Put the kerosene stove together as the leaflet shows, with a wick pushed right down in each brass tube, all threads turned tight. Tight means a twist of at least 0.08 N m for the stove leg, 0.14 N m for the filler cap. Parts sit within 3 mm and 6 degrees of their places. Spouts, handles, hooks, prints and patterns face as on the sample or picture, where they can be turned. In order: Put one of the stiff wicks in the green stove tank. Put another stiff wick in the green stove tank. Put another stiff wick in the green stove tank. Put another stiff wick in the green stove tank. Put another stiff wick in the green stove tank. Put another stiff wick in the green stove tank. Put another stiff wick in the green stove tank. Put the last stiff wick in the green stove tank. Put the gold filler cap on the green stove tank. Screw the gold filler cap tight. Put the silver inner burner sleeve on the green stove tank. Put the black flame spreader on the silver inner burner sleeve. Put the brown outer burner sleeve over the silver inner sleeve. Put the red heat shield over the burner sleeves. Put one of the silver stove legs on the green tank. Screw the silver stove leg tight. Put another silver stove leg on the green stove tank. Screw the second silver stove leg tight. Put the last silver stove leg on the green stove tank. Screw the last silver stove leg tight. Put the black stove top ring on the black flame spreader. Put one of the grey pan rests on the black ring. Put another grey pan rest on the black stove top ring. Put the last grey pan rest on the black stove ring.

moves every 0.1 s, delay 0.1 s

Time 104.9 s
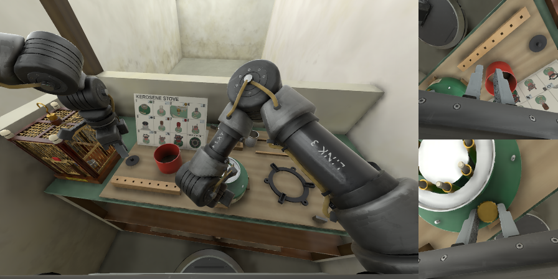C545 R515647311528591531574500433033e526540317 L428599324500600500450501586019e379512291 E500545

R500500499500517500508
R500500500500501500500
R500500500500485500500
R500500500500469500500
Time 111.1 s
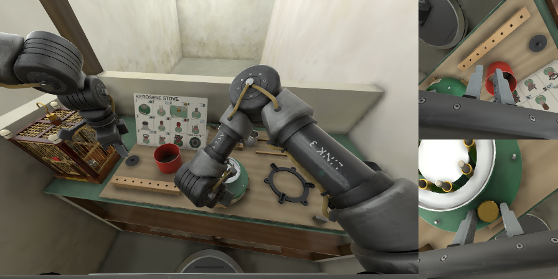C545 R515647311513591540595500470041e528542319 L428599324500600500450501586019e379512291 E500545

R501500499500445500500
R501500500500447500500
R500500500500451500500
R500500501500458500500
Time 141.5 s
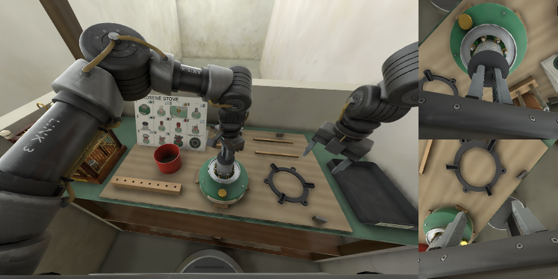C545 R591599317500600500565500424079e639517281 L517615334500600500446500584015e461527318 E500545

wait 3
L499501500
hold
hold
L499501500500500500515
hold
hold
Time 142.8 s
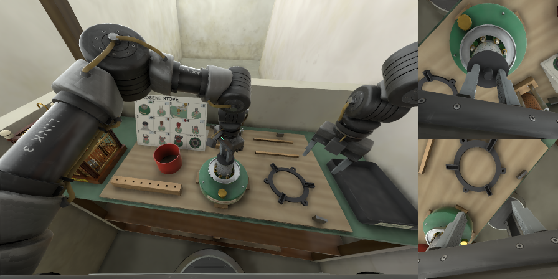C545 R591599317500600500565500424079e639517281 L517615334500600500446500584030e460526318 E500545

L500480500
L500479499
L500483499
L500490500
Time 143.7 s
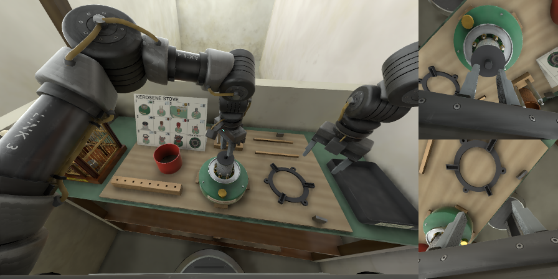C545 R591599317500600500565500424079e639517281 L517607334500600500446500584030e460521316 E500545

B500500487
B500500472
B500500457
R503500498 B500500444
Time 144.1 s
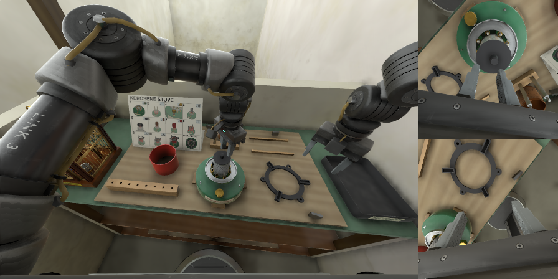C546 R591599317500600500565500424079e638517283 L517607334500600500446500584030e458521315 E500545

R503500498500501500500 L502500499 B500500433
L502500499 B500500426
B500500423
B500500422
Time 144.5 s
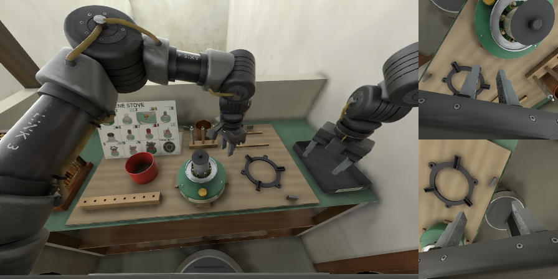C546 R591599316500600500564500423079e639517280 L518607334500600500446500584030e460521316 E500545

B500500424
B500500428
B500500437
B500500450
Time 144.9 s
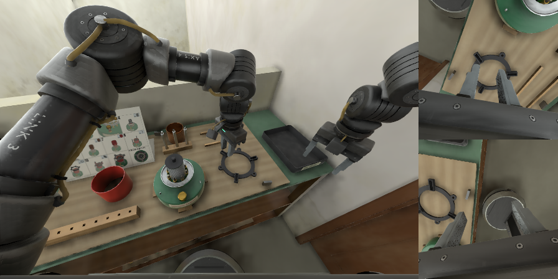C545 R591600316500600500564500423079e637517283 L517607334500600500446500584030e458521316 E500545

B500500462
R497499501 L497500500 B500500477
hold
L497500501
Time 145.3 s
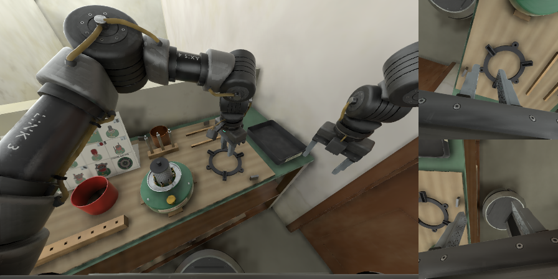C545 R591599317500600500564500423079e639517281 L517607334500600500446500584030e460521317 E500545

R498500501
R499500501500499500500
R500500500
hold
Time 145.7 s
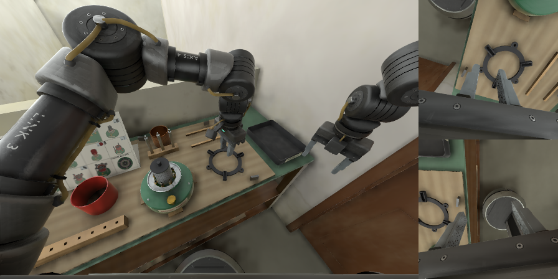C545 R591599317500600500565500424079e639517281 L517607334500600500446500584030e460521316 E500545

hold
hold
L494501504500503500540
L488502508501507500540
L477503517501515500540
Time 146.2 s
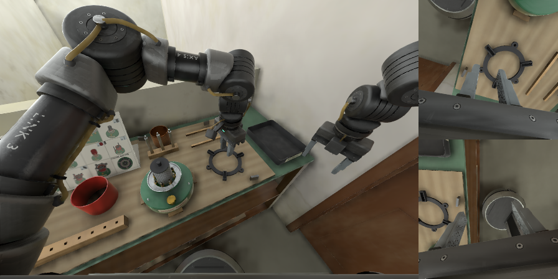C545 R591599317500600500565500424079e639517281 L516607335500600500448500586041e458521317 E500545

L466505525501522500540
L453507535502530501540
L445508541503535501533
L440508544503538501500e463494502
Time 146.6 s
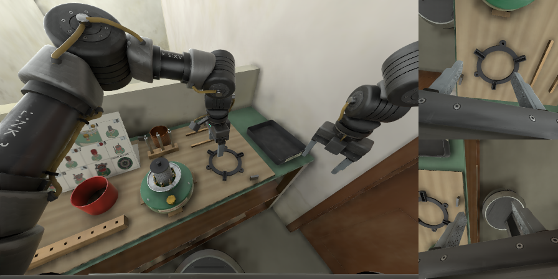C545 R591599317500600500565500424079e639517281 L502609345500600502477498597098e447521319 E500545

L438509545503540502500e466495500
L438509546503540502500e471497500
L439509546503540503500e471505502
L439508547503540503500e470516506
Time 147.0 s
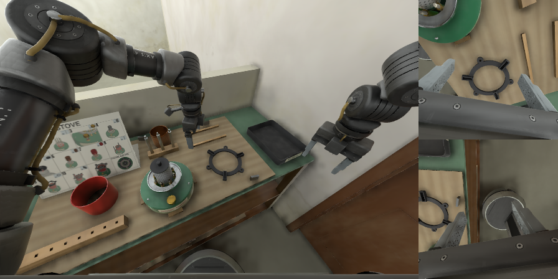C545 R591599317500600500565500424079e639517281 L476613365500600506535494594110e434520319 E500545

L438510546503541503500e470525508
L438511546503541504500e474531509
L438512546503540504500e480532508
L441519544503539504500e490534509
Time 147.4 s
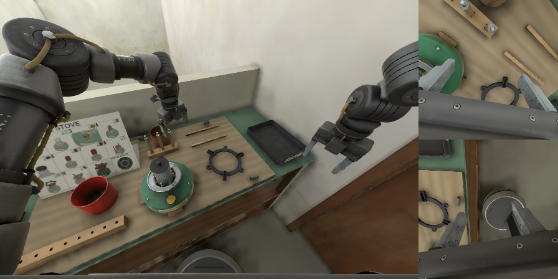C546 R591599317500600500565500424079e639517281 L455616380500600509574494567110e425530322 E500545

L445527541503536505500e499541510
L454535535503531505500e510547510
L462538529502525504500e517550509
L471536523502520503500
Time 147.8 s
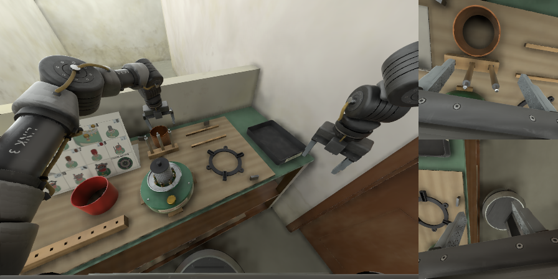C545 R591599317500600500565500424079e639517281 L432629396499599512597498524110e427547325 E500545

L478529518502516502500
L486520512501511501500
L492512508501507501500
hold
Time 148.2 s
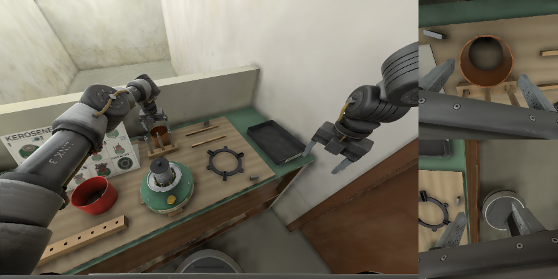C545 R591600317500600500565500424079e639517281 L425637401499599513600500508110e432559326 E500545

L499502502
L500500500500500500500
hold
hold
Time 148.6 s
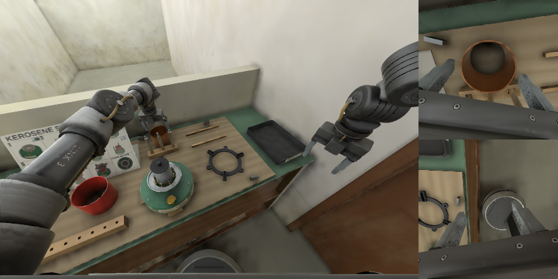C545 R591600317500600500565500424079e639517281 L425638401499599514600500507110e432560326 E500545

hold
hold
L500500500
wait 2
L501506499
L502512499
L502520499
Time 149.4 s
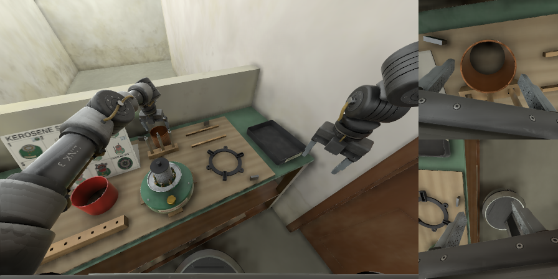C545 R591600317500600500565500424079e639517281 L425639401499599514600500507110e432561326 E500545

L501522500
L500520500
L500514500500500500492
L500507500
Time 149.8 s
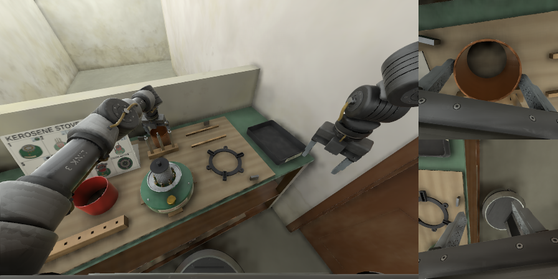C546 R591600317500600500565500424079e639517281 L426647401499599514600500507110e434567326 E500545

hold
hold
L500499500500500500492
hold
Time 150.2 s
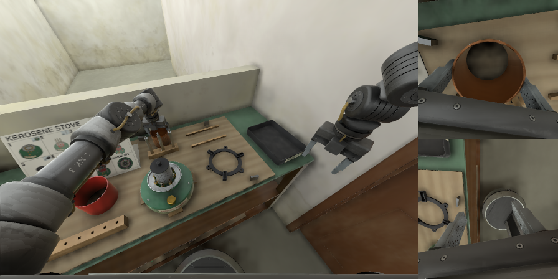C545 R591600317500600500565500424079e639517281 L426648401499599514600500507102e434568326 E500545

L500498500
L500492500
L500484500
L500469500e497477502
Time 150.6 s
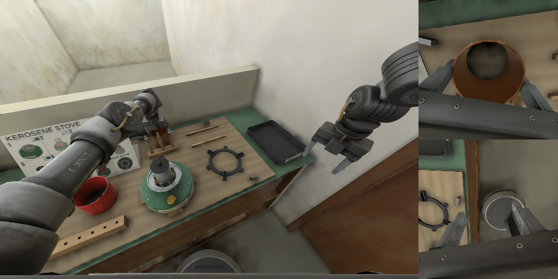C546 R591600317500600500565500424079e639517281 L426647401499599514600500507102e434566326 E500545

L500457499e496469501
L500446500e497462499
L500443499e497460500
L500442499e501463498
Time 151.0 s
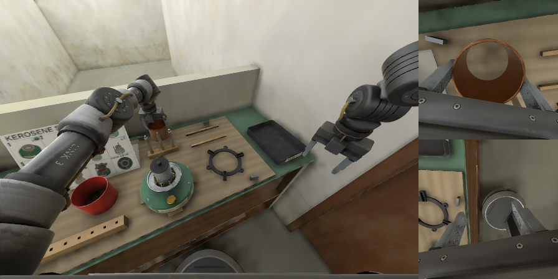C546 R591599317500600500565500424079e639517281 L426630401499599514600500507102e432552326 E500545

L500444498500500500500e503467497
L501446497
L503450494e503469495
L505463483e487465492
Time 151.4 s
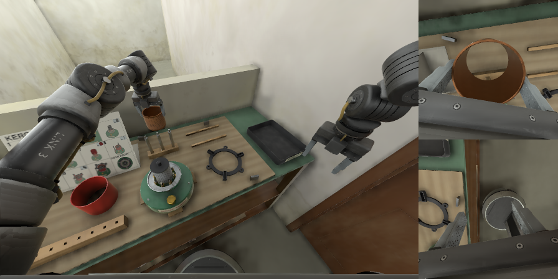C546 R591599317500600500565500424079e639517281 L426608401499599514600500507102e433539325 E500545

L509476471499500500500e461459486
L512483459
L515486452
L518487447
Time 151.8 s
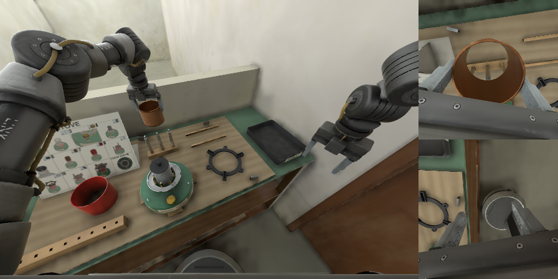C546 R591599317500600500565500424079e639517281 L430600389498599513600501507102e415525318 E500545

L522487440500500500500e454473473
L525488432e464467471
L526488426e474463469
L526488424499500499500e481468472
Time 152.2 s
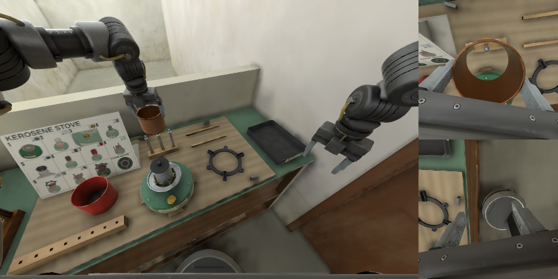C546 R591600317500600500565500424079e639517281 L438595366498599515600501507102e401514307 E500545

L525490424e486475476
L523492429e491481482
L521496436e496486487
L518500447e501490493
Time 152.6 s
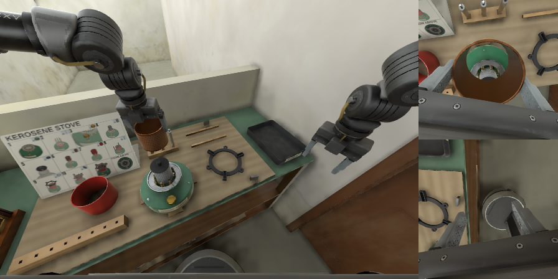C545 R591599317500600500565500424079e639517281 L448590339499599516600500507102e397505300 E500545

L515510460
L510522473
L505536486
L501542494
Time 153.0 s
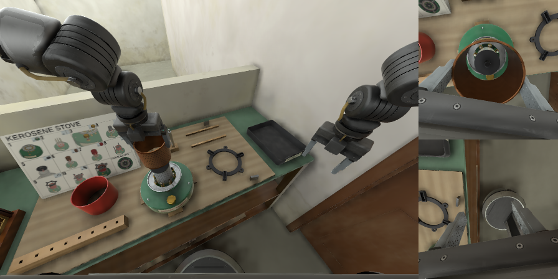C545 R591599317500600500565500424079e639517281 L453595325499599515600500507102e398507302 E500545

L500543499
L500537499e505523516
L500527499
L500516499
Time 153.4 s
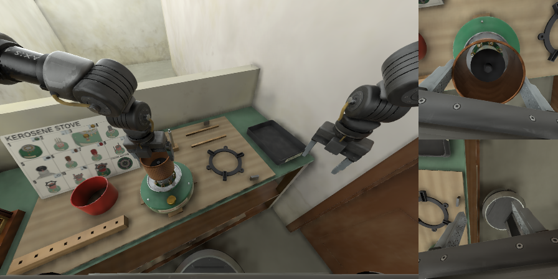C546 R591599317500600500565500424079e639517281 L453611324499599514600500507102e400516308 E500545

hold
hold
hold
L501504499
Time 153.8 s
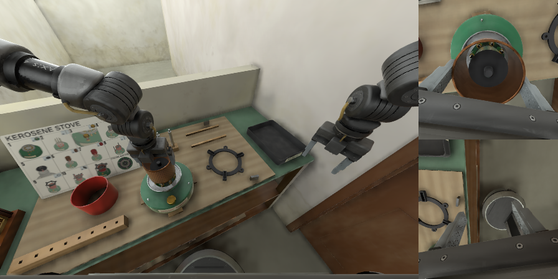C545 R591599317500600500565500424079e639517281 L453614324499599514600500507102e400517309 E500545

L501508499499500500500
L501513499
L500515500
L500514500
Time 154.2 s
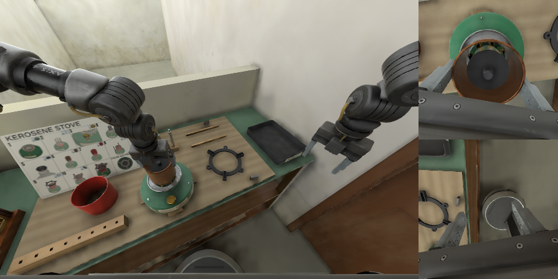C545 R591599317500600500565500424079e639517281 L453618324499599513600500507102e401521311 E500545

L500512500
L500508500
L500507499
L500504499
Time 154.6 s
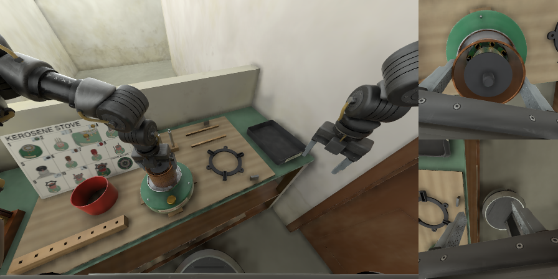C545 R591599317500600500565500424079e639517281 L454622324499599513600500507102e401524313 E500545

hold
hold
L500501500500500500510
hold
hold
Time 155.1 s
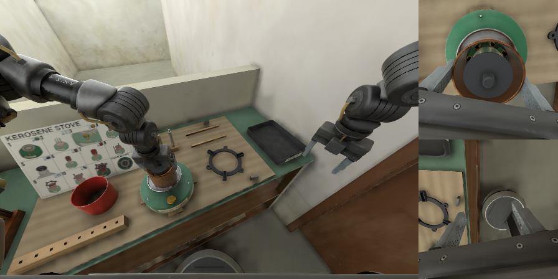C545 R591599317500600500565500424079e639517281 L454622324499599513600500507110e401524313 E500545

hold
L500499500
L500494500
L500486500
L500474500
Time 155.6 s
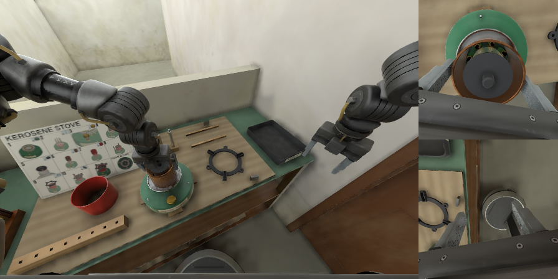C545 R591599317500600500565500424079e639517281 L454621324499599513600500507110e401523312 E500545

L499464499e495472484
L495462499e491471481
L490468498499500500492e486477481
L481482496499501500500e478490483
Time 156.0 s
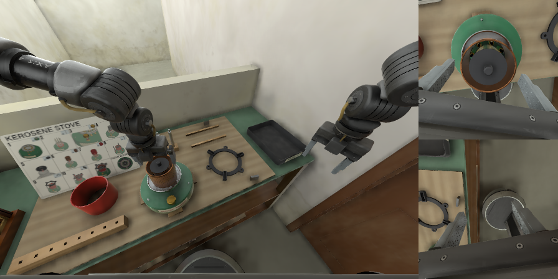C545 R591599317500600500565500424079e639517281 L452607324499599513600500507110e397513306 E500545

L473494495498501500500e473500484
L471503495498501500492e473505486
L472504495498501500500
L470506494498502500500
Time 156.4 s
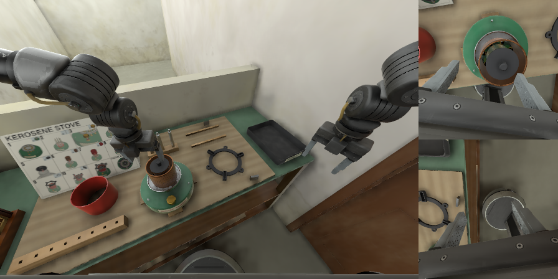C545 R591599317500600500565500424079e639517281 L443606322500599511600500505094e388514300 E500545

L464508493
L452515491498502501500
L442521489497503501500
L436528488496503500497e452531465
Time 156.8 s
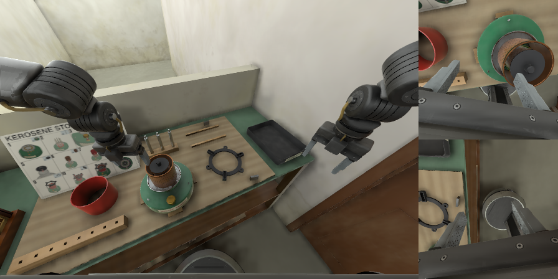C545 R591599317500600500565500424079e639517281 L428610319499600509600500503094e372521291 E500545

L436531488497503500497e455533462
L437534488497503500497e460534461
L440534488497503501500
L444532489497503501500
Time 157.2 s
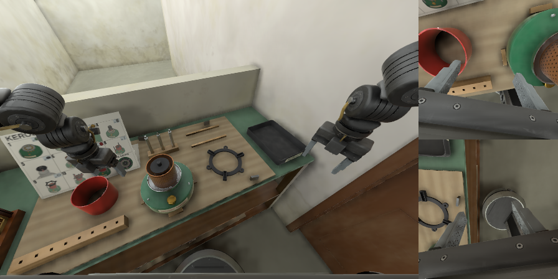C545 R591599317500600500565500424079e639517281 L401624314500600503600500498091e357534276 E500545

L450529490498503501500
L459523493498502500500
L468519494
L479512497499501500500
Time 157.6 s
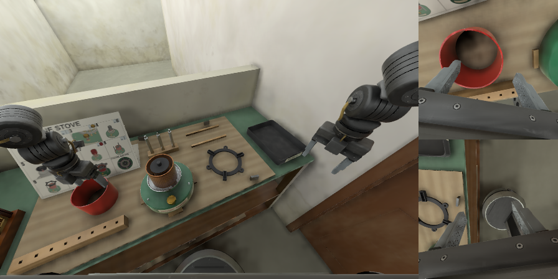C545 R591599317500600500565500424079e639517281 L386633310501600500600499495091e350544265 E500545

L487507497
L493503499
hold
hold
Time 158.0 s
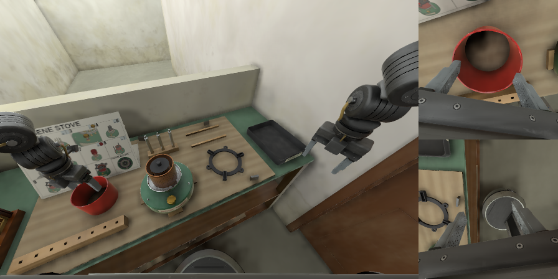C545 R591599317500600500565500424079e639517281 L381636309501600500600499494091e349546263 E500545

hold
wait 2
L501506500500501501500
L501512500
L501515500
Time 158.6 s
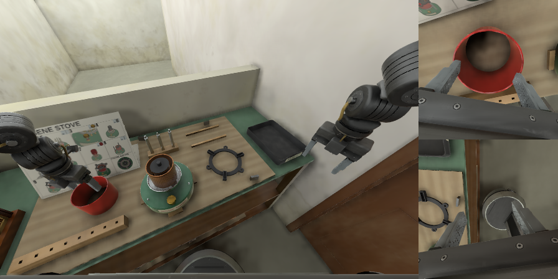C545 R591599317500600500565500424079e639517281 L381637309500600500600500494091e349546264 E500545

L500512500500500500519
L500507500
hold
hold
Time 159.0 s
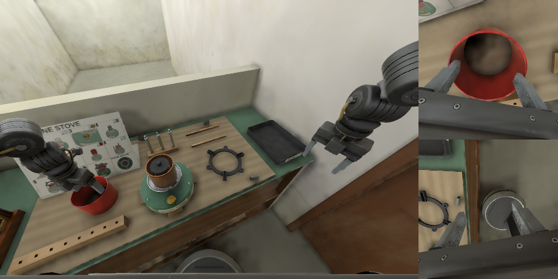C545 R591599317500600500565500424079e639517281 L381641309500600500600500493103e349547265 E500545

hold
L500500500
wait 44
L500499500
L500494500
L502486500
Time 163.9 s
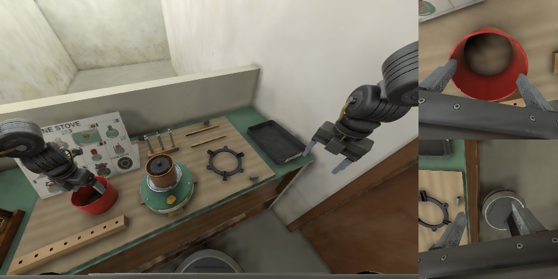C546 R591599317500600500565500424079e639517281 L381640309500600500600500494104e349547265 E500545

L508473501
L517462503
L530452506
L541448508
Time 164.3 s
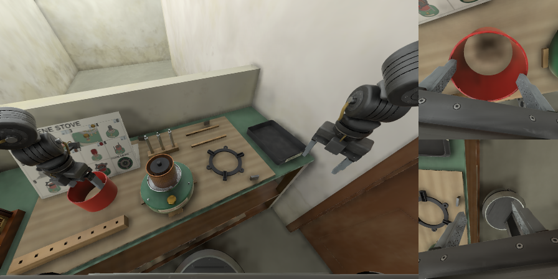C545 R591599317500600500565500424079e639517281 L389625311500600500600500494104e351542266 E500545

L549446510e524455527
L551445511e530448527
L551444510e536441523
L551444509e537445519
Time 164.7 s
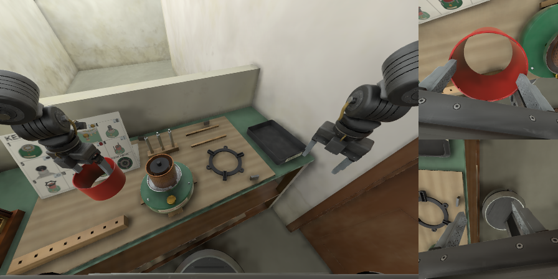C546 R591599317500600500565500424079e639517281 L405607315499600500600501494104e361523276 E500545

L551447509e539451517
L551450509e539458516
L550461510e539466517
L551471510e539473519
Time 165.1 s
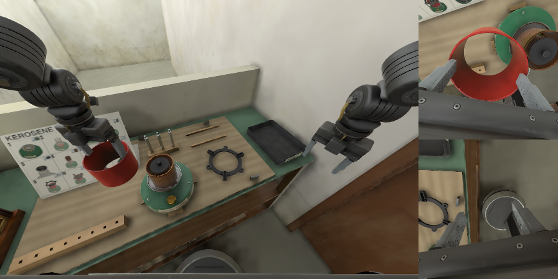C545 R591599317500600500565500424079e639517281 L424588318499600500600501494104e376507283 E500545

L554483510e542480524
L558490511e546485527
L554498511e544491526
L546504509e537497523
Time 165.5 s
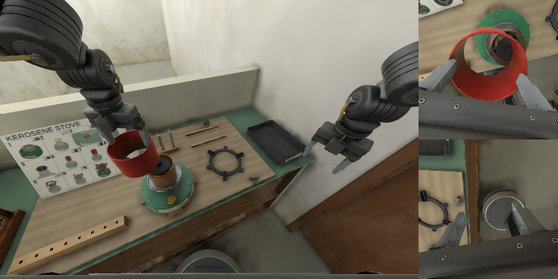C545 R591599317500600500565500424079e639517281 L445584323499600500600501494104e393500293 E500545

L530515505e524505520
L517526503e514512519
L506537501
L501542500
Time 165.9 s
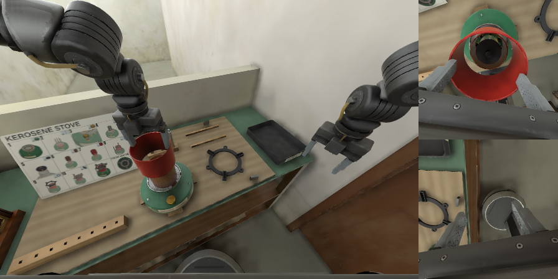C545 R591599317500600500565500424079e639517281 L454593325499600500600501494104e400504301 E500545

L500541500
L500536500
L500525500
L499516499
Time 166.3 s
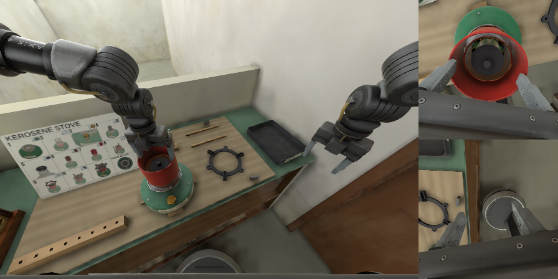C546 R591599317500600500565500424079e639517281 L454607325499600500600501494104e400513307 E500545

hold
L500502499
hold
hold
